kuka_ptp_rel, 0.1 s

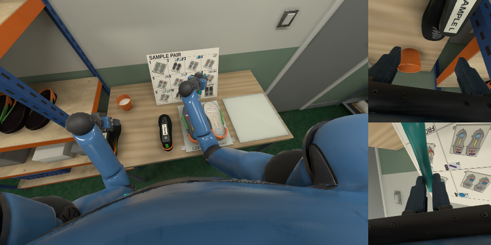R joints -16 19 105 -49 -79 38, 659 -225 185, 71 -57 -41, 60 80 -9, 15. L joints 13 5 139 0 -112 -14, 472 309 144, 51 12 -85, -3 99 13, 94. Torso joints 643. Base. Head -10 60. Camera 96 -11 702, 49 -9 -87, -18 -98 0

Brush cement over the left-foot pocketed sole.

R: PTP_REL {A1 -2.05, A2 -0.19, A3 0.23, A4 0.11, A5 1.77, A6 -0.22}
R: GRIP(0.3)
